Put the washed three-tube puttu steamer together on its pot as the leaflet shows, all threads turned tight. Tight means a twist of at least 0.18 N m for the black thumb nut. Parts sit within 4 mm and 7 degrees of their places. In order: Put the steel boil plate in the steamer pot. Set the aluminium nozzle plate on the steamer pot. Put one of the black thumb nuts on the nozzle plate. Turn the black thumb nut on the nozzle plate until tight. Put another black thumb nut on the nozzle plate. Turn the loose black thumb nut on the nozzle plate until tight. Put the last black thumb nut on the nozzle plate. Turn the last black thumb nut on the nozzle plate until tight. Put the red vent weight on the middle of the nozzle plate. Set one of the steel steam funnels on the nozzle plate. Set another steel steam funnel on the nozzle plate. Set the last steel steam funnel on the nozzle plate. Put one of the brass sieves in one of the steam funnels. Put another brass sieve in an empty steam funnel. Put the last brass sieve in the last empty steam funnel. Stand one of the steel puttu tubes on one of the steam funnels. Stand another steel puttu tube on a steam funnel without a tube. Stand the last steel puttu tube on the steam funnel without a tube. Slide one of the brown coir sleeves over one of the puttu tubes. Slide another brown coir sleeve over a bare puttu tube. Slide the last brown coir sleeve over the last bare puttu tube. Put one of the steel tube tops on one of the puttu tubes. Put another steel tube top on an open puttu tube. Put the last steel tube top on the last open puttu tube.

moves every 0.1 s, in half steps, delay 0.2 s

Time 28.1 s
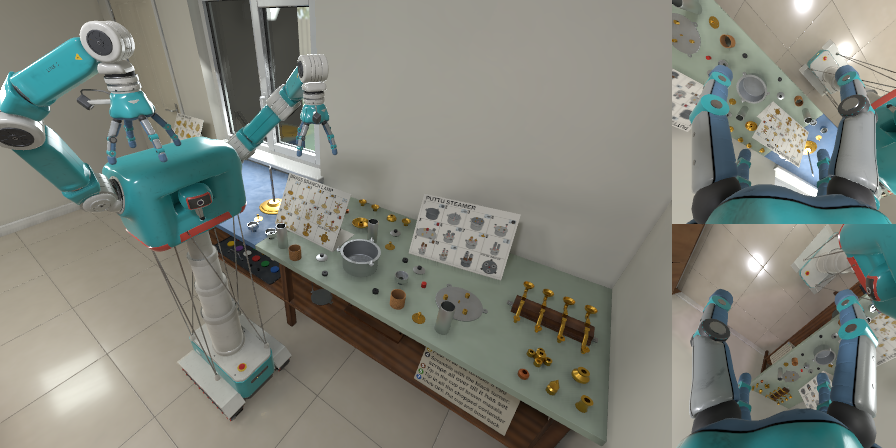C533 R396559425500600501561499579126t500427623i572500623m500572623r428500623e333542422 L489578485500600501439500421126t500573623i573500623m500427623r427500623e458558541

L499530502t500488500i488500500m500512500r512500500
L501556503t500489500i489500500m500511500r511500500
L499580502t500492500i489500500m500511500r511500500
L497600501500498500500t500494500i489500500m500511500r511500500
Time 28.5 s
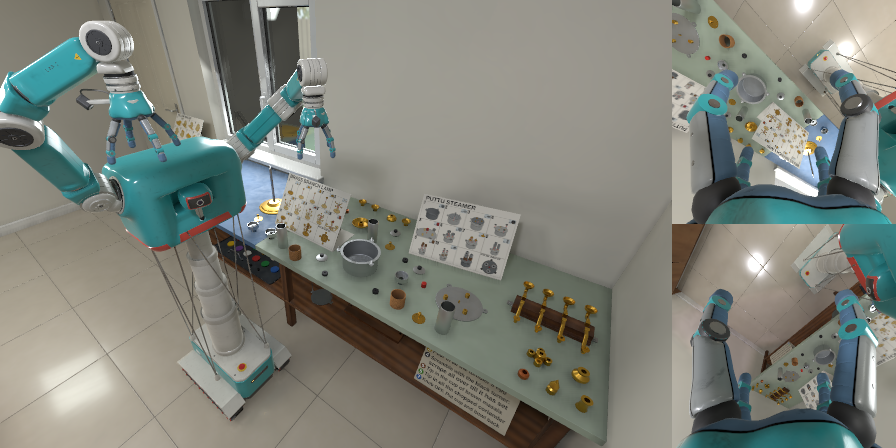C533 R396559425500600501561499579126t500427623i572500623m500572623r428500623e333542422 L488582485500600501439500421116t500565624i565500624m500435624r435500624e460559544

L498612499500496500500t500495500i489500500m500511500r511500500
L500620500498494499500t500495500i489500500m500511500r511500500e531532530
L499622502498492499500t500494500i489500500m500511500r511500500
L498620504499492502500t500492500i489500500m500511500r511500500
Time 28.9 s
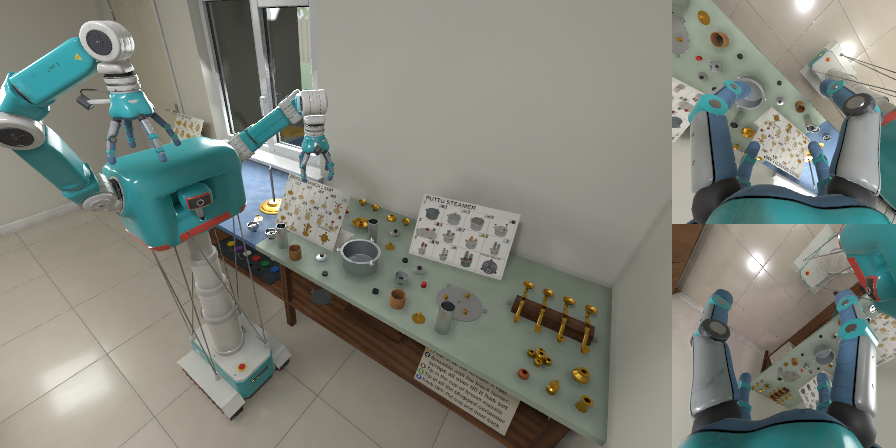C533 R396559425500600501561499579126t500427623i572500623m500572623r428500623e333542422 L488603485500600501440501420094t500555624i552500624m500448624r448500624e469565552

L501614507499492502500t500491500i488500500m500512500r512500500
L507598517500492500500t500491500i488500500m500512500r512500500
L515580531500492500500t500491500i488500500m500511500r512500500
L525560550498492499500t500488500i494500500m500506500r506500500
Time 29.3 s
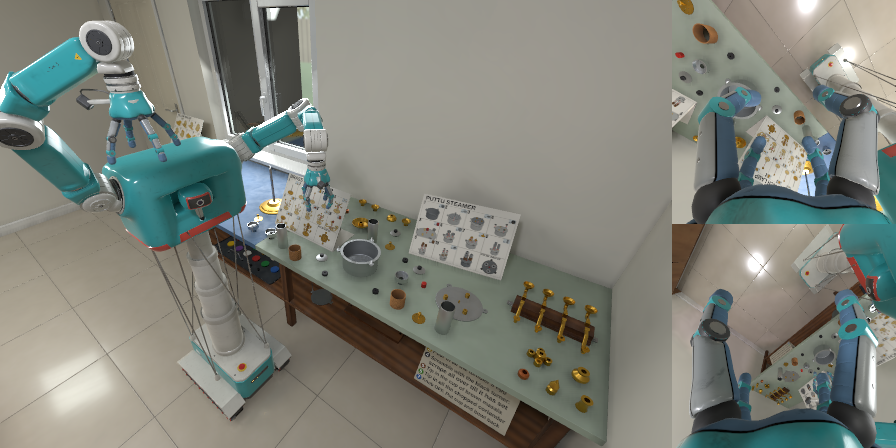C533 R396559425500600501561499579126t500427623i572500623m500572623r428500623e333542422 L489630486499600501445500417073t500547624i539500624m500461624r461500624e475574556

L532546567498492499500t500488500i496500500m500505500r504500500e513512557
L542534586500490500500t500496499i493500498m500507498r507500498
L550526597500488500500t500489496i481500493m500519493r519500493
L554524606500488500500t500496499i496500499m500504499r504500499
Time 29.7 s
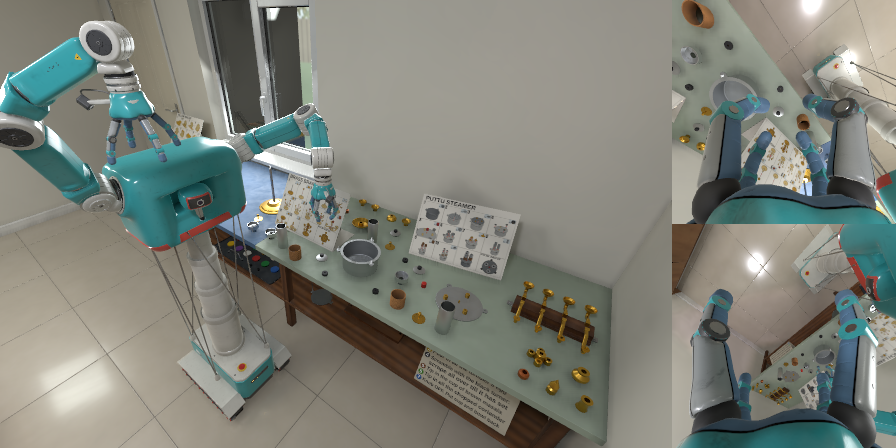C533 R396559425500600501561499579126t500427623i572500623m500572623r428500623e333542422 L494646496500600500450500413050t500534624i529500624m500471624r471500624e478579565

L557526610500486500500t500489497i489500496m500511496r511500496
L557526610501484498500t500501502i510500503m500490503r490500503
L556526607501484498500e489512567
L556526607502484501500e487512559
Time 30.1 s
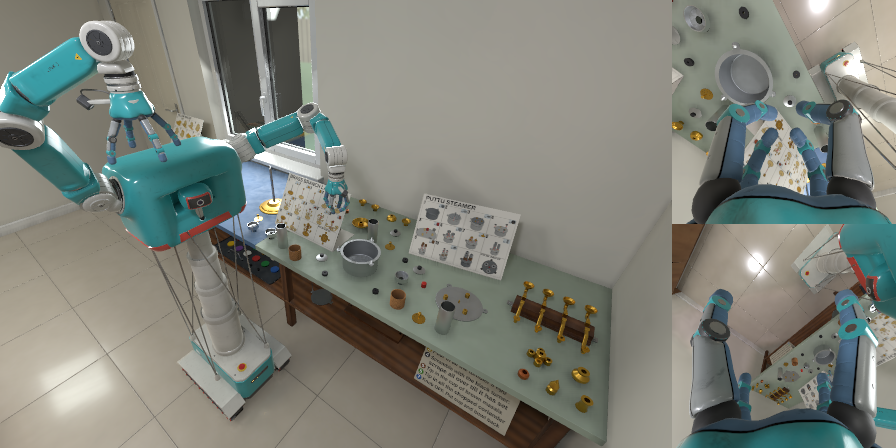C533 R396559425500600501561499579126t500427623i572500623m500572623r428500623e333542422 L506652518500600500459500409031t500525621i519500620m500481620r481500620e479583583

L555524609502484501500e487516554
L555526609500484500500e487516550
L557526610501484498500
L557526610501484498500
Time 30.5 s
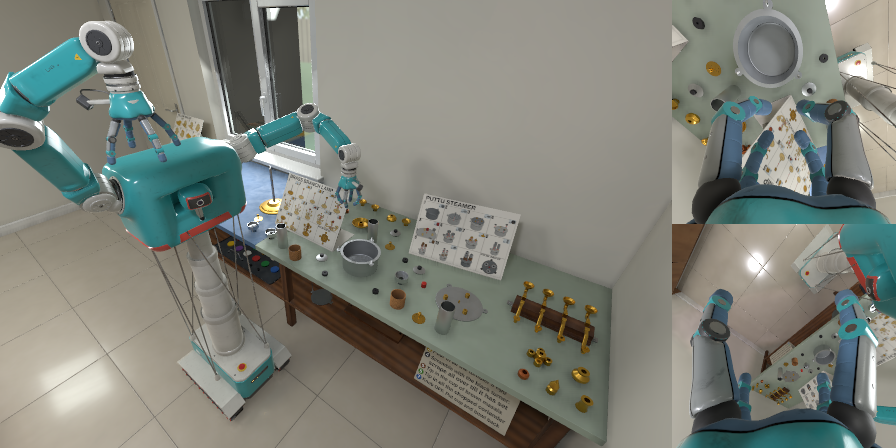C533 R396559425500600501561499579126t500427623i572500623m500572623r428500623e334542422 L519658542499600500471500404041t500527623i527500623m500473623r473500623e476586597

L555526609500482500500
L555526609500482500500
L555526609501482498500
L556526607501484498500
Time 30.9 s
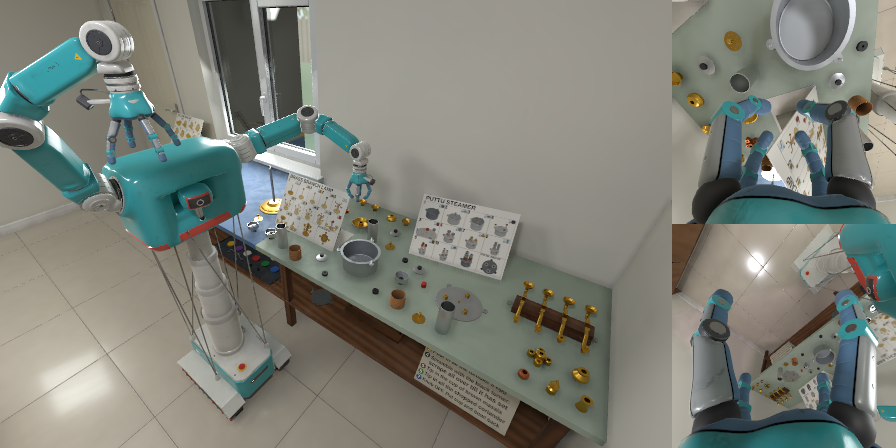C533 R396559425500600501561499579126t500427623i572500623m500572623r428500623e333542422 L531665566499600500483500401042t500527623i528500623m500472623r472500623e474590605

L554524606501484498500
L545526606500484500500
L535526605500484500500
L511524599501486498500
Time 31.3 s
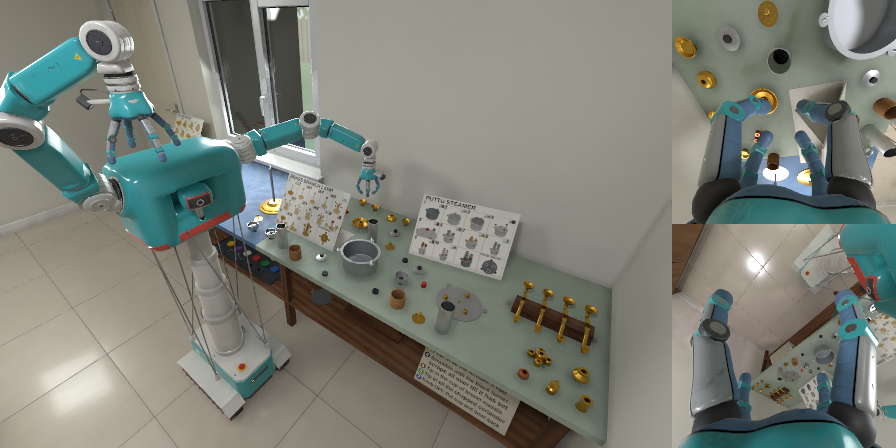C533 R396559425500600501561499579126t500427623i572500623m500572623r428500623e333542422 L544671589500600500496500400042t500527623i528500623m500472623r472500623e476597605

L483522591501488498500
L456520586501488498500
L437522580501486498500e457470568
L423524579500486500500e448466567
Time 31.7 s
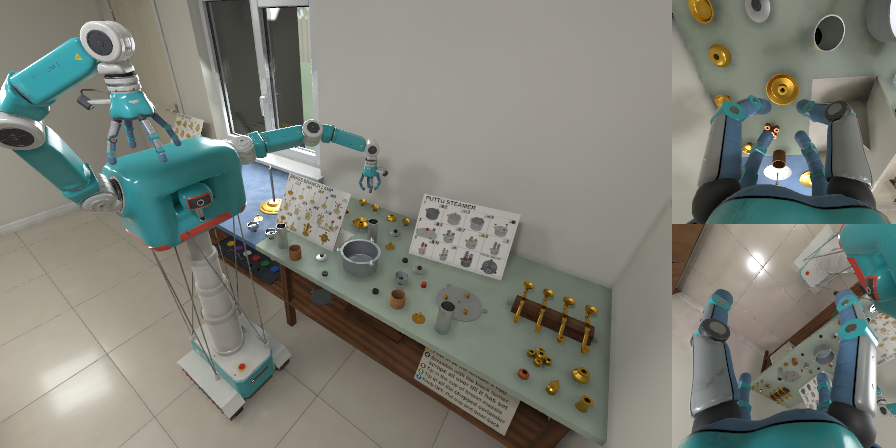C533 R396559425500600501561499579126t500427623i572500623m500572623r428500623e333542422 L546677610500600500507500400042t500527623i528500623m500472623r472500623e477605607

L415524582500486500500e444470565
L412526587500486500500
L411526586500488500500
L411524586500488500500
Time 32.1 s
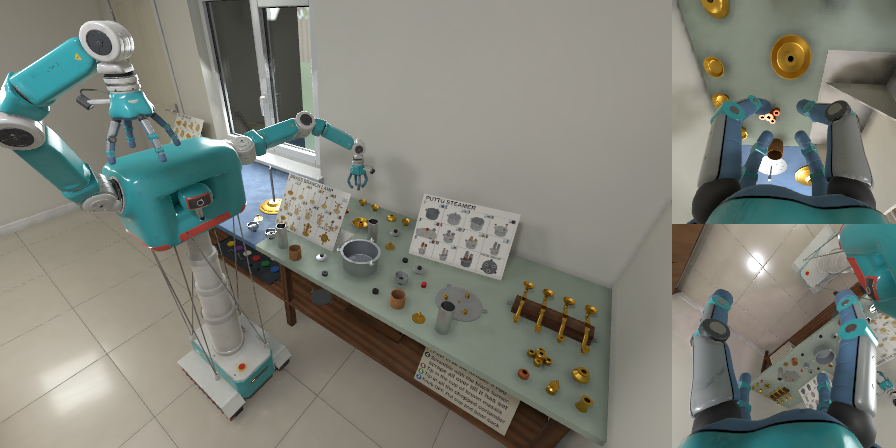C533 R396559425500600501561499579126t500427623i572500623m500572623r428500623e334542422 L531683628500600500517500402042t500527623i528500623m500472623r472500623e465598622

L412524587500488500500
L412526587500490500500
L412526584500492500500
L413526585500492500500
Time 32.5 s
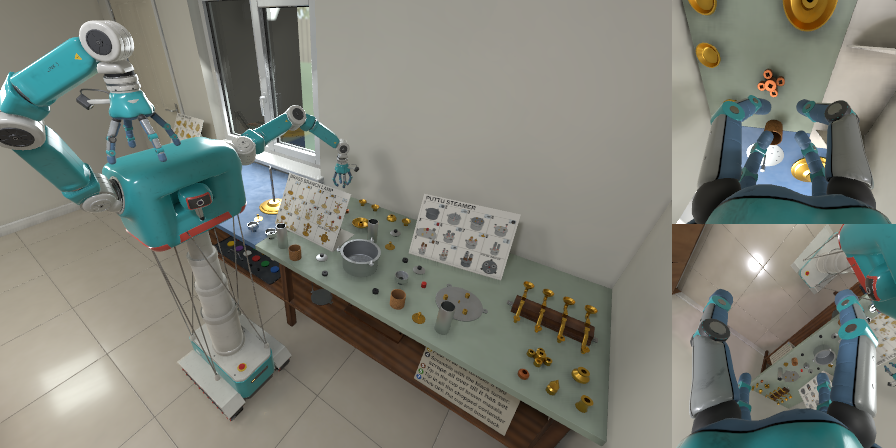C533 R396559425500600501561499579126t500427623i572500623m500572623r428500623e334542422 L511690647500600500527500404042t500527623i528500623m500472623r472500623e454594632

L412526587499494502500
L412526587501496503500
L412526584502496501500
L412526584e512532504
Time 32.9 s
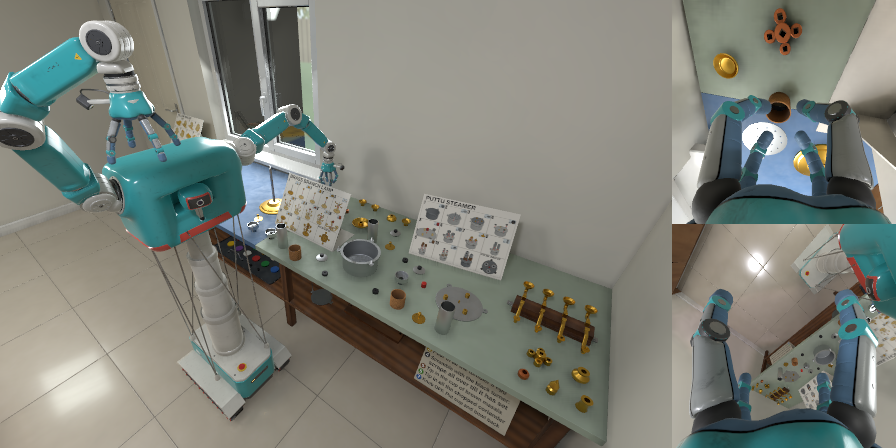C533 R396559425500600501561499579126t500427623i572500623m500572623r428500623e334542422 L492696666500600499533499406042t500527623i528500623m500472623r472500623e449593635

L413526582500498500500e510550510
L401532592e508572515
L401532596
L424522575
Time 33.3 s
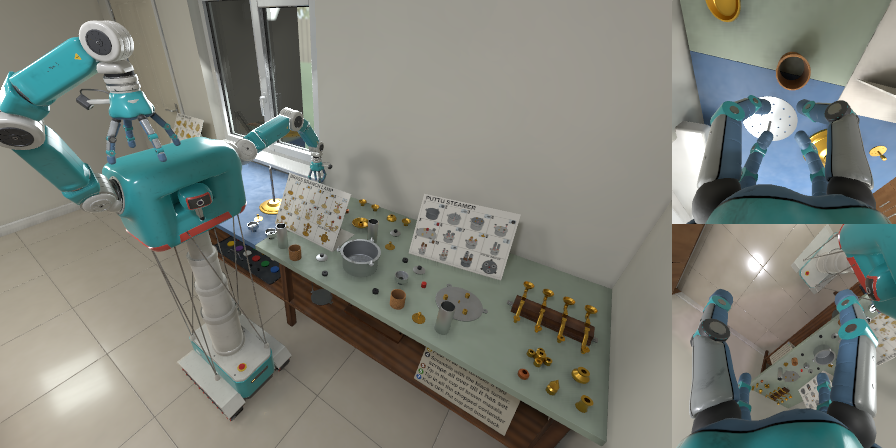C533 R396559425500600501561499579126t500427623i572500623m500572623r428500623e333542422 L475702682500600500535500406042t500527623i528500623m500472623r472500623e452599635

L445514552e473550524
L463508535e475532521
L476504523e481520515
L489502512
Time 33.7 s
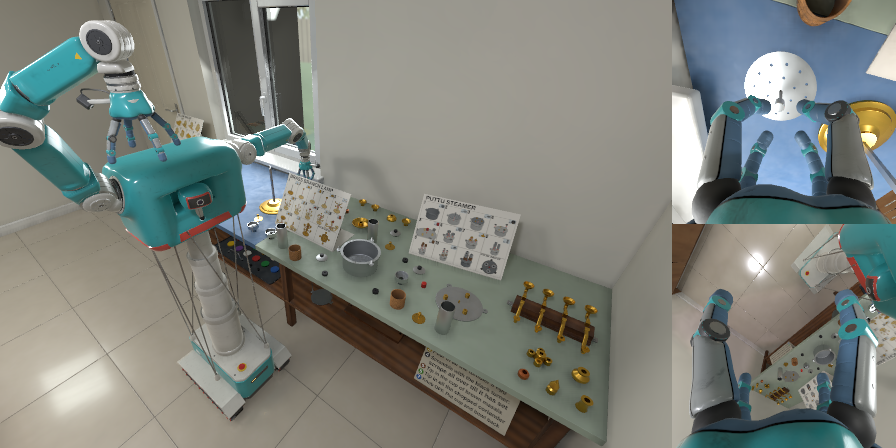C533 R396559426500600501561499579126t500427623i572500623m500572623r428500623e333542423 L458707699500600500535500406042t500527623i528500623m500472623r472500623e448614640

hold
hold
hold
hold
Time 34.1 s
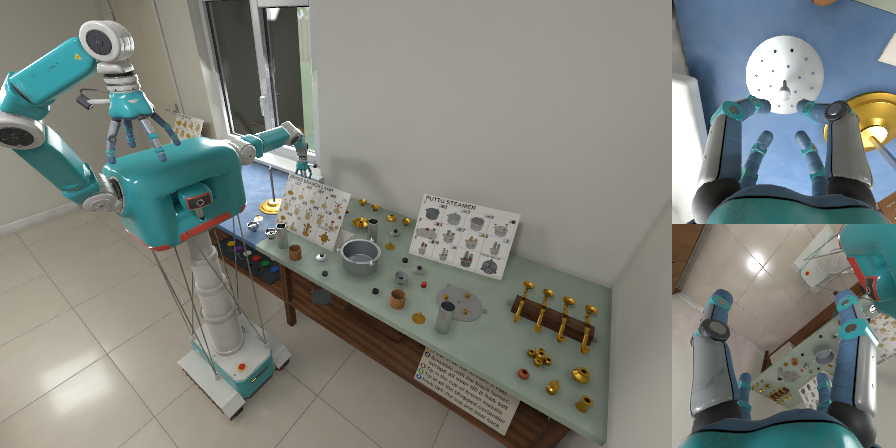C533 R396559426500600501561499579126t500427623i572500623m500572623r428500623e333542423 L454709703500600500535500406042t500527623i528500623m500472623r472500623e446617642

L499496502
hold
hold
hold
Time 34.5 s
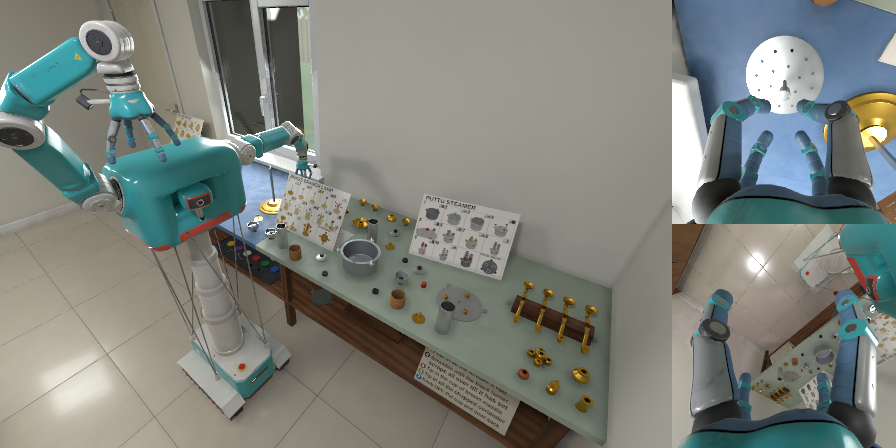C533 R396559426500600501561499579126t500427623i572500623m500572623r428500623e333542423 L454708703500600500535500406042t500527623i528500623m500472623r472500623e446617642

L504512497t500497499i497500499m500503499r503500499
L509528496t500490496i487500495m500513495r513500495
L510544494t500497499i497500499m500503499r503500499
L506554497t500491497i487500496m500513496r513500496
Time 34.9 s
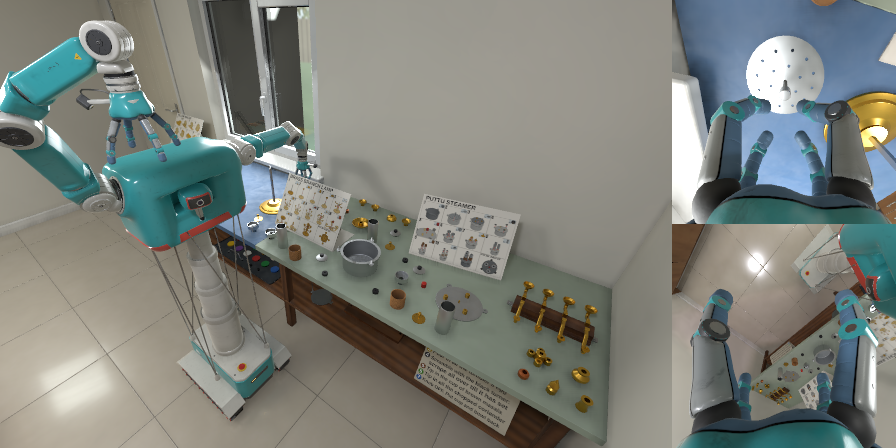C533 R396559425500600501561499579126t500427623i572500623m500572623r428500623e333542423 L455709702500600500535500406041t500527623i527500623m500473623r473500623e446617642

L501552498t500504502i505500503m500495503r495500503
L498542499t500497499i495500499m500505499r505500499
L500524500500500500500t500506502i507500503m500493503r493500503
L500508500
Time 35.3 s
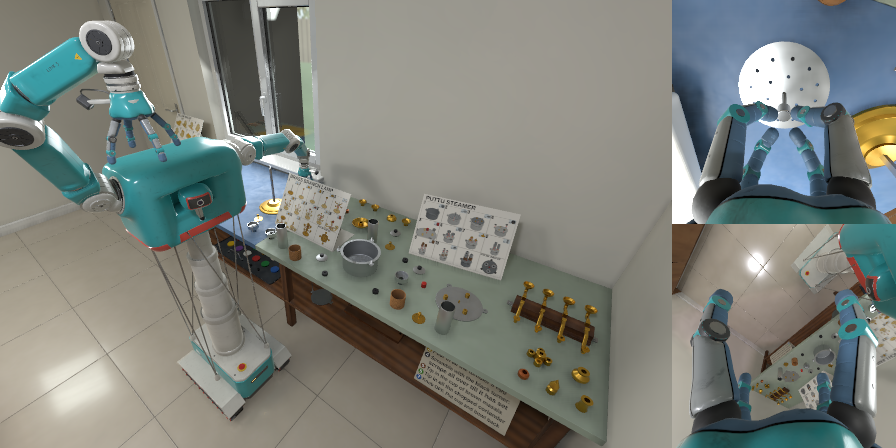C533 R396559426500600501561499579126t500427623i572500623m500572623r428500623e333542423 L456720701500600500535500406023t500519621i518500620m500482620r482500620e444628642

Lt500504502
hold
hold
L499500502t500496500i496500500m500504500r504500500
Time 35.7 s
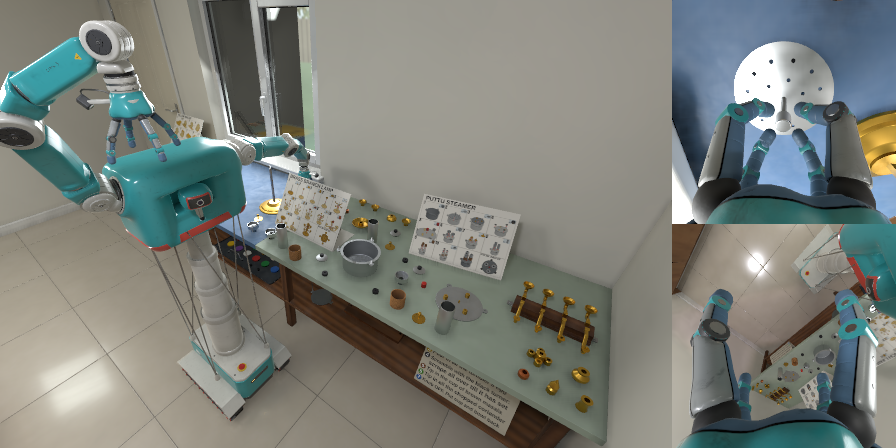C533 R396559425500600501561499579126t500427623i572500623m500572623r428500623e333542423 L456724701500600500535500406035t500524623i523500623m500477623r477500623e442631642

Lt500495500i495500500m500505500r505500500
L500500500t500495500i495500500m500505500r505500500
Lt500495500i495500500m500505500r505500500
Lt500495500i495500500m500505500r505500500
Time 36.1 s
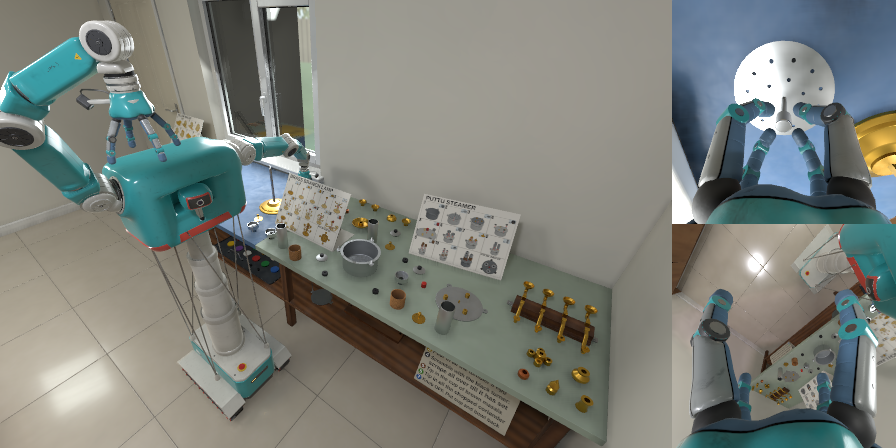C533 R396559426500600501561499579126t500427623i572500623m500572623r428500623e333542423 L456724702500600500535500406030t500522623i522500623m500478623r478500623e442632642

Lt500495500i495500500m500505500r505500500
Lt500495500i495500500m500505500r505500500
Lt500495500i495500500m500505500r505500500
Lt500500499m500506500r505500500
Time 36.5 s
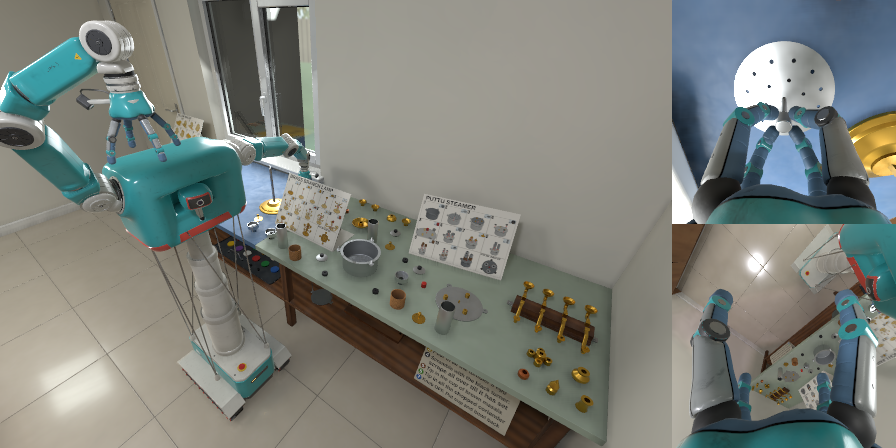C533 R396559425500600501561499579126t500427623i572500623m500572623r428500623e333542423 L456724702500600500535500406019t500516623i516500623m500484623r484500623e442632642

L500496500t500495497i492500496m500507496r507500496
L500484500t500484491i478500486m500522486r521500486
L500466500t500475484i467500474m500532474r532500474
L506442497t500477485i469500476m500531476r531500476
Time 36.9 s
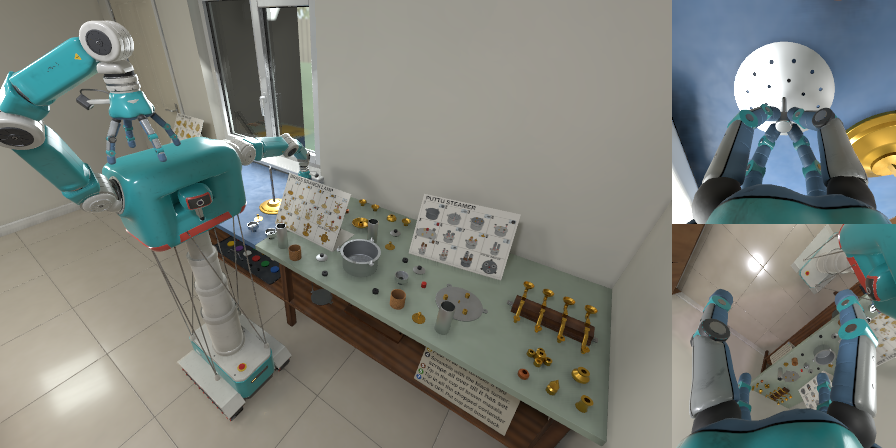C533 R396559425500600501561499579126t500427623i572500623m500572623r428500623e333542423 L456724702500600500535500406014t500514623i514500624m500487624r487500624e442632642

L512426491t500477484i468500475m500532475r531500476
L522418485t500475482i466500471m500534471r534500472
L533420477
L544424469
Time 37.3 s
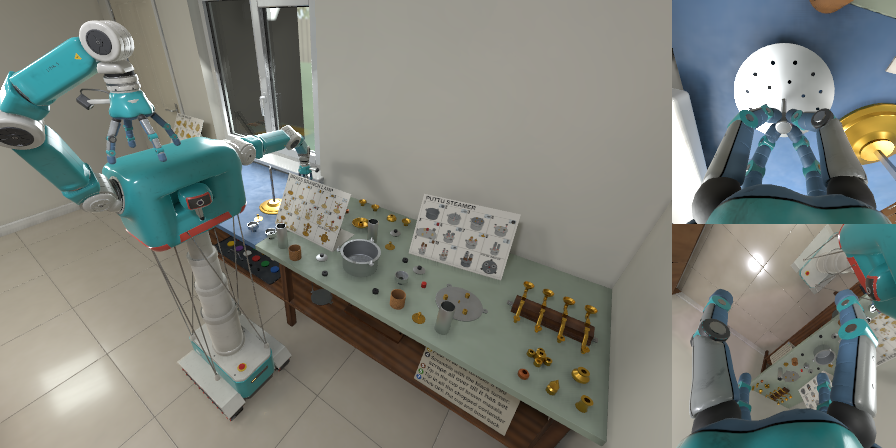C533 R396559426500600501561499579126t500427623i572500623m500572623r428500623e333542423 L458713701500600500535500406011t500512623i513500623m500488623r488500622e446619641

L553426460
L568428450
L581430442
L590436435
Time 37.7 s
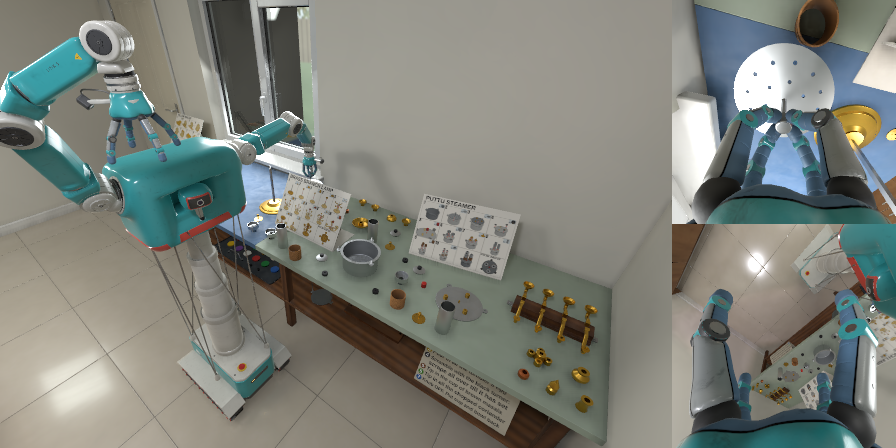C533 R396559426500600501561499579126t500427623i572500623m500572623r428500623e333542423 L467696694500600500535500406011t500512622i512500622m500488622r488500622e449601637

L591444433
L592450431
L593454432498500499500
L595456429
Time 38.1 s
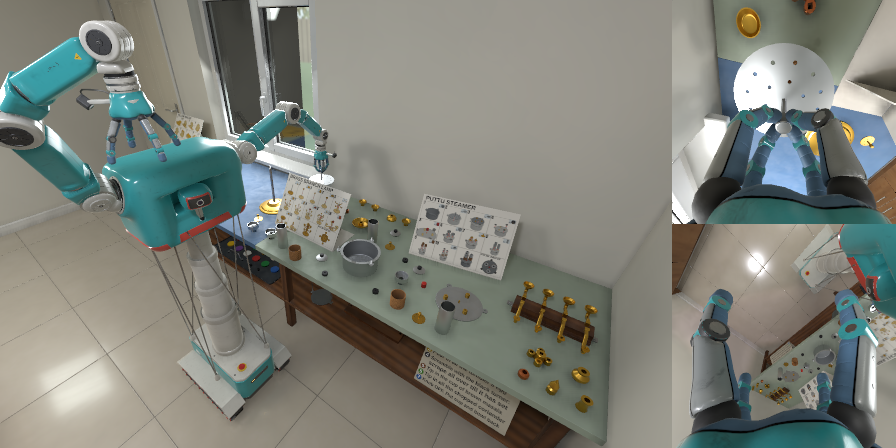C533 R396559425500600501561499579126t500427623i572500623m500572623r428500623e333542423 L486683680500600500535500406011t500512622i512500622m500488622r488500622e448588634

L593460425
L585460423
L577460421
L567462418
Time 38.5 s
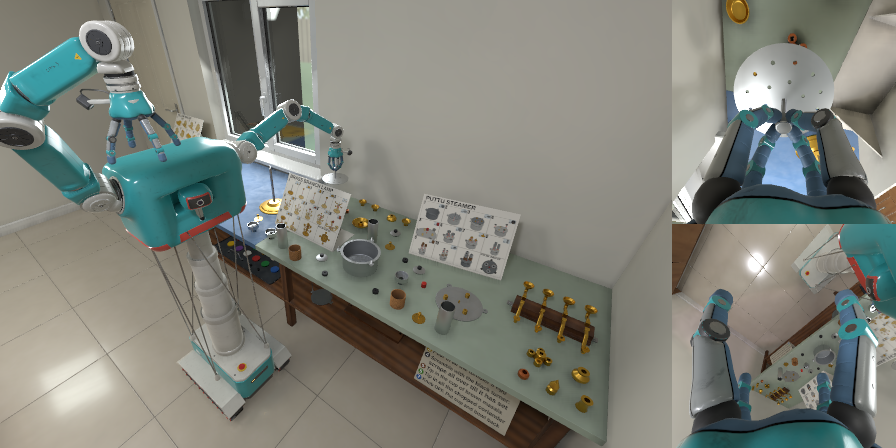C533 R396559425500600501561499579126t500427623i572500623m500572623r428500623e333542423 L507674664499600499535500406011t500512622i512500622m500488622r488500622e450588632

L560464419
L552464417499498497500
L545462413
L538462409
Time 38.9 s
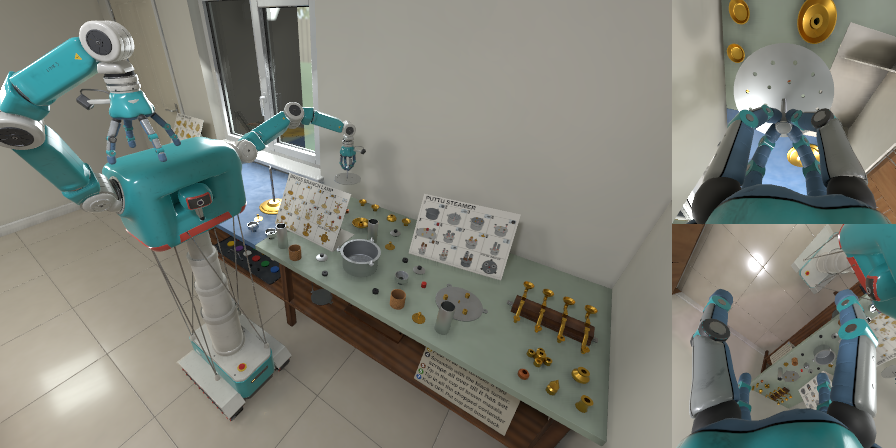C533 R396559425500600501561499579126t500427623i572500623m500572623r428500623e333542423 L522665646499600500535500406011t500512622i512500622m500488622r488500622e454592631

L533462404e526512482
L525462402
L518462399
L509462398
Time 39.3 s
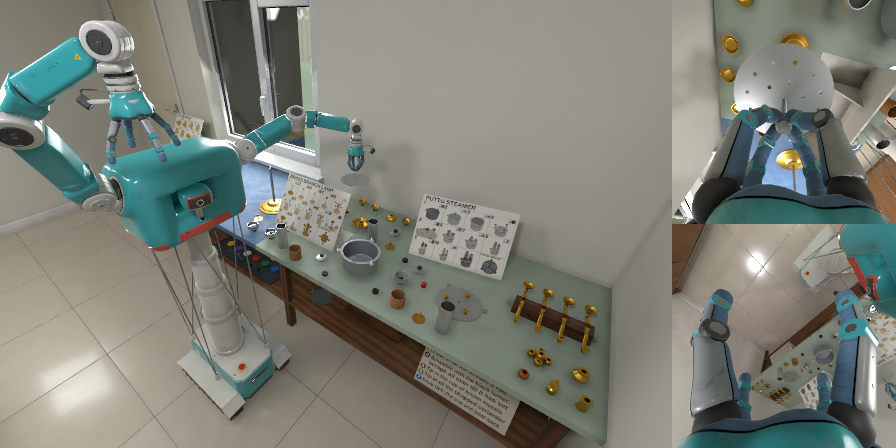C533 R396559426500600501561499579126t500427623i572500623m500572623r428500623e333542422 L531658626500600500535500406011t500512622i512500622m500488622r488500622e459595628

L505460394
L498462390
L492462384497500501500
L486464383
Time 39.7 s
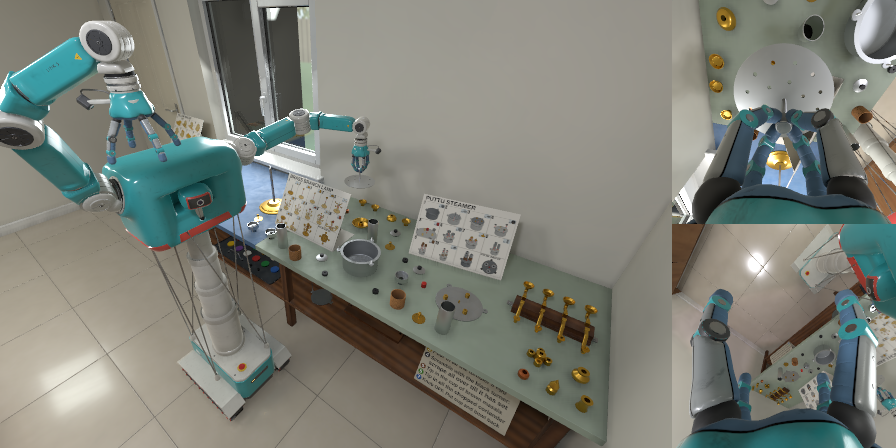C533 R396559425500600501561499579126t500427623i572500623m500572623r428500623e333542422 L534649603500600500535500406011t500512622i512500622m500488622r488500622e464597623

L480470385
L480480389
L482490397
L484504407
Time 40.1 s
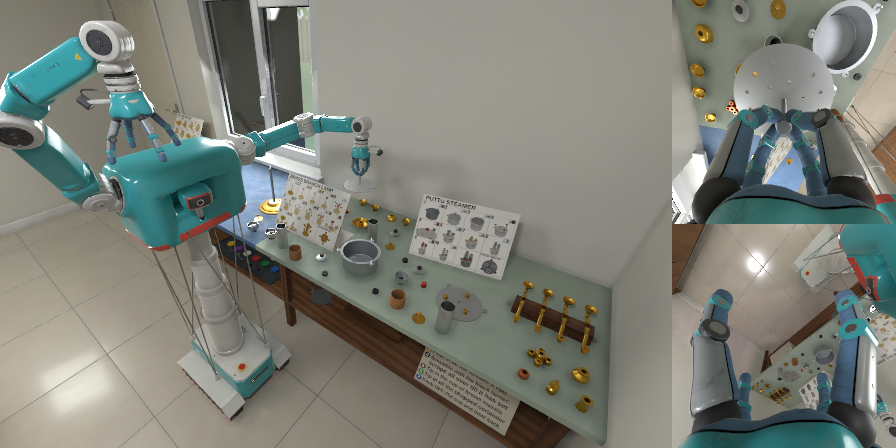C533 R396559425500600501561499579126t500427623i572500623m500572623r428500623e333542422 L531642578500600500535500406011t500512622i512500622m500488622r488500622e470600616

L485514417
L485528426
L487540432e519518465
L489554440e513520471
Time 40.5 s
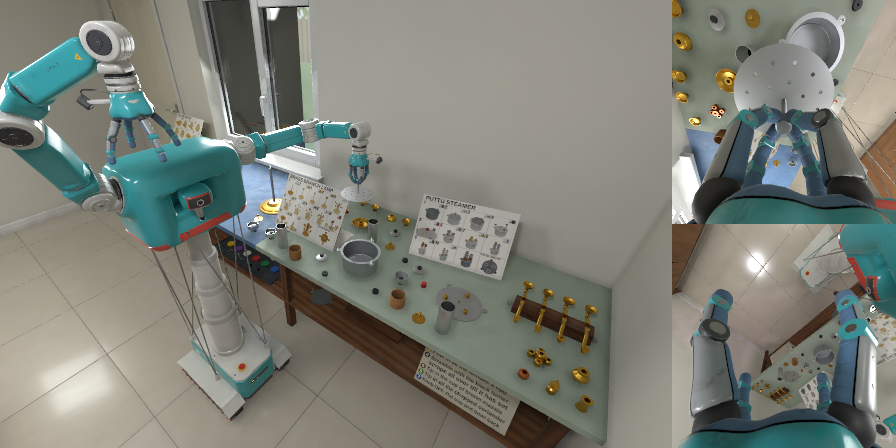C533 R396559425500600501561499579126t500427623i572500623m500572623r428500623e333542422 L528643557500600500535500406011t500512622i512500622m500488622r488500622e477603606

L490566447
L490580456
L492588464
L494600474
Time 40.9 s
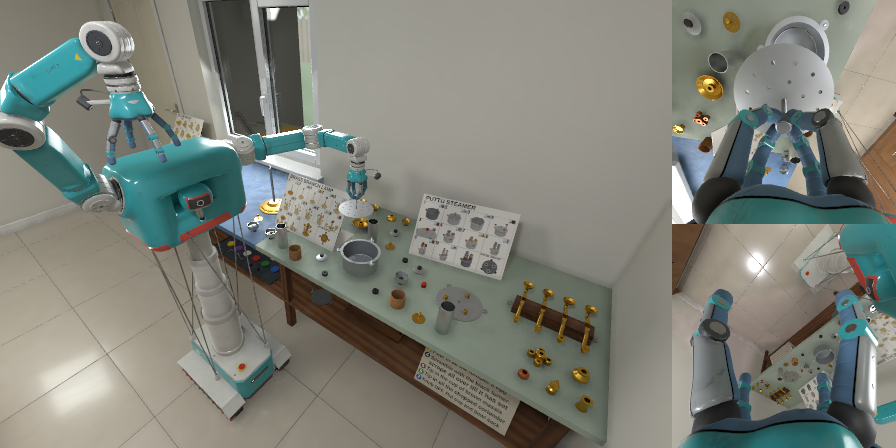C533 R396559425500600501561499579126t500427623i572500623m500572623r428500623e334542423 L526655543500600500535500406011t500512622i512500622m500488622r488500622e480608599

L496604482
L497594489
L497574494
L496548498
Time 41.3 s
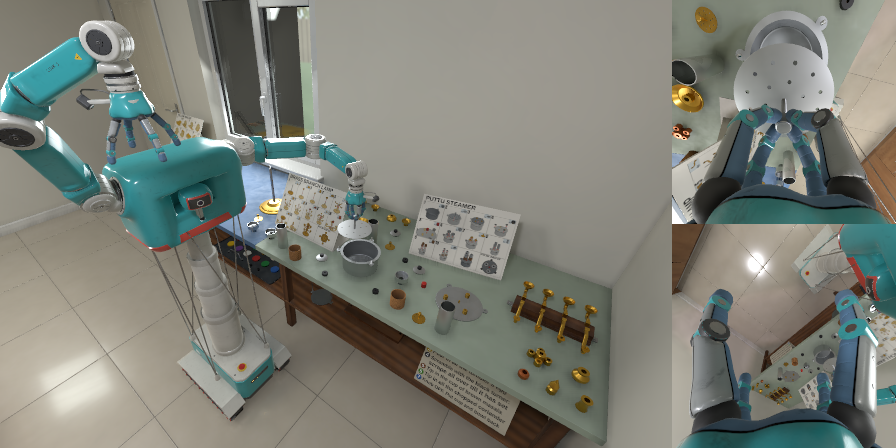C533 R396559425500600501561499579126t500427623i572500623m500572623r428500623e334542423 L525677536500600500535500406011t500512622i512500622m500488622r488500622e482618595

L497526501
L499512502
L500502500
hold
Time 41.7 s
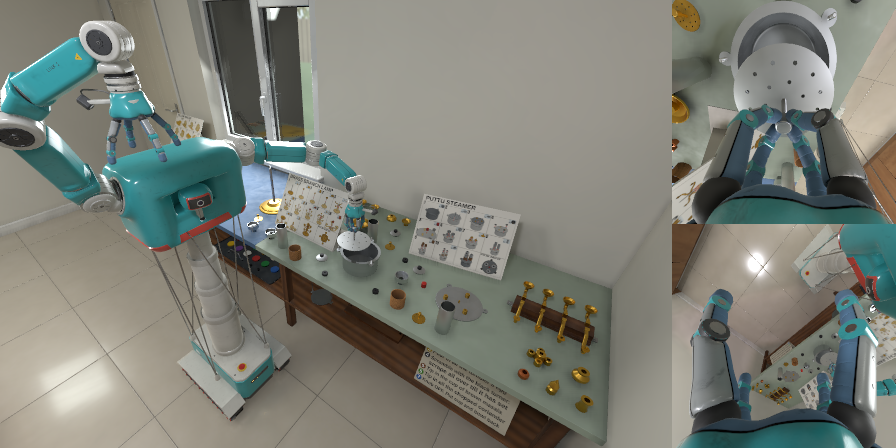C533 R396559425500600501561499579126t500427623i572500623m500572623r428500623e334542423 L524690535500600500535500406011t500512622i512500622m500488622r488500622e482624593

hold
hold
hold
hold
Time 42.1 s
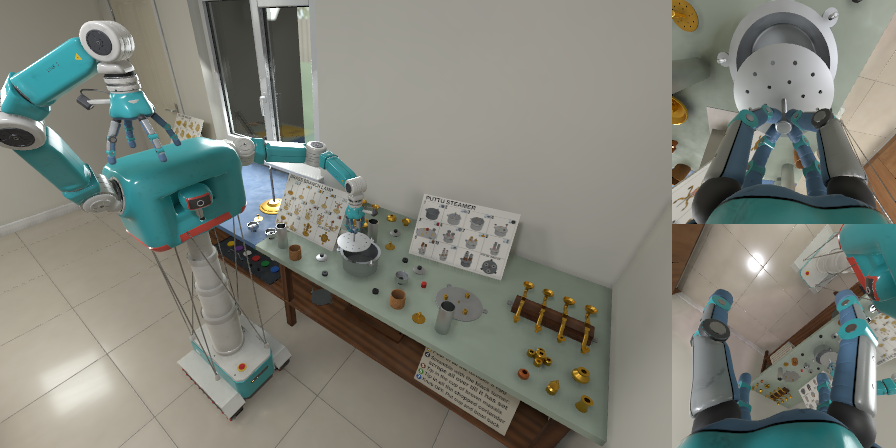C533 R396559425500600501561499579126t500427623i572500623m500572623r428500623e334542423 L524691535500600500535500406011t500512622i512500622m500488622r488500622e482625593

L499494502i466501471r533501472
hold
hold
hold
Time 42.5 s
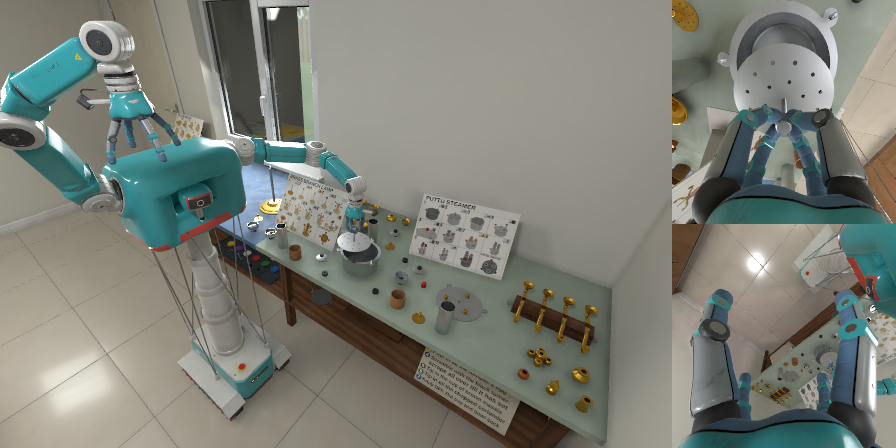C533 R396559425500600501561499579126t500427623i572500623m500572623r428500623e334542423 L525690535500600500535500406011t500512622i512500622m500488622r488500622e482625593

L517500493
L533504486i466501471r533501472
L531508485i466501471r533501472
L523510492i466501471r533501472
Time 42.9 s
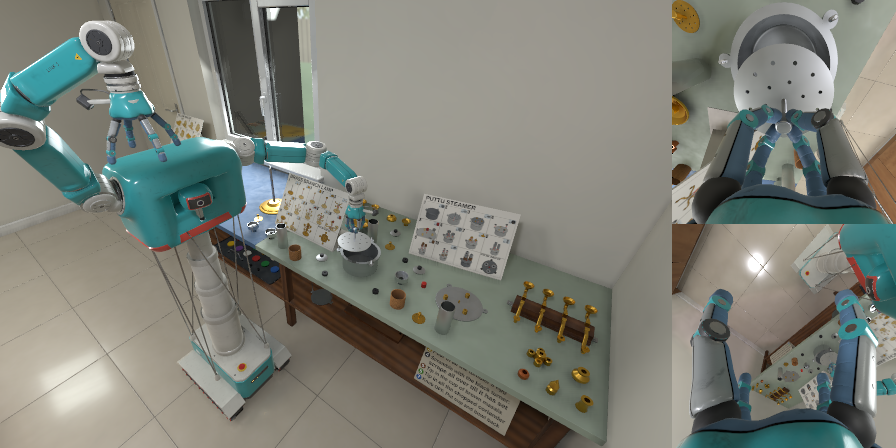C533 R396559426500600501561499579126t500427623i572500623m500572623r428500623e334542423 L526690535500600500535500406011t500512622i512500622m500488622r488500622e482625591

L513510498i466501471r533501472
L504514500i466501471r533501472
L500522500i466501471r533501472
L500528500i466501471r533501472
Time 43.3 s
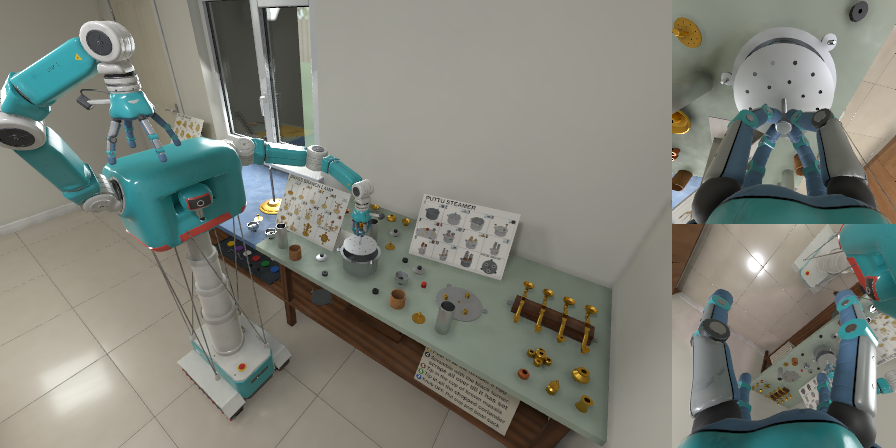C533 R396559425500600501561499579126t500427623i572500623m500572623r428500623e334542423 L532693532500600500535500406011t500512622i512500622m500488622r488500622e483627585

L497526501i466501471r533501472
L497520501i466501471r533501472
L499518502i466501471r533501472
L499516502i466501471r533501472
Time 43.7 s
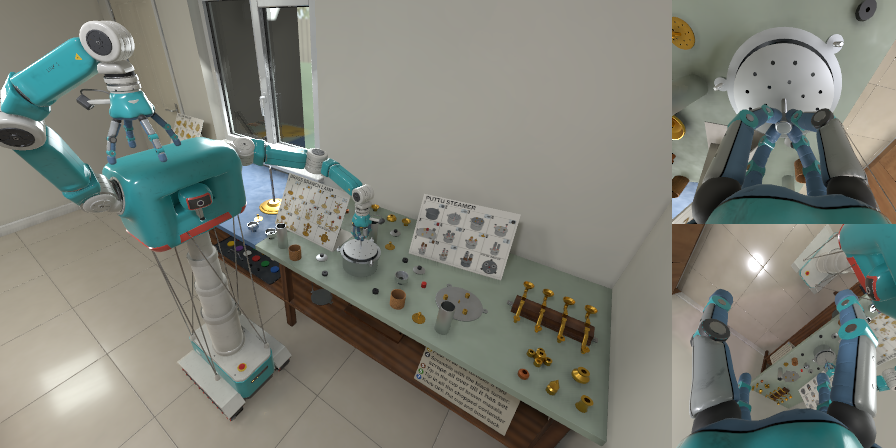C533 R396559425500600501561499579126t500427623i572500623m500572623r428500623e334542423 L532699532500600500535500406011t500512622i512500622m500488622r488500622e483630584

L497508501i466501471r533501472
Li466501471r533501472
Li466501471r533501472
Li466501471r533501472
